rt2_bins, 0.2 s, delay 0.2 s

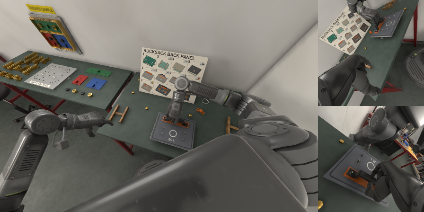R 283 -226 905, -2 2 -100, -75 66 3, 7, tips 17 30 106, 18 59 108, 6 45 63, -10 43 56, -22 42 51. L 360 151 959, 0 0 -100, -27 96 0, 55, tips 15 1 125, 15 -94 126, 6 -44 74, -10 -40 66, -21 -39 59. Base. Head -23 55. Camera 58 -28 1463, 53 -22 -82, -39 -92 0

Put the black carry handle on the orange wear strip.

0 128 128 128 128 128 128 229 127 126 128 128 130 128 128 128 128 128 128 128 128 128 128 128 128 128 128 128 128 109 128 128 128 128 128 128 128 128 128 128 128 128 128 128 128 128 128 128 128 128
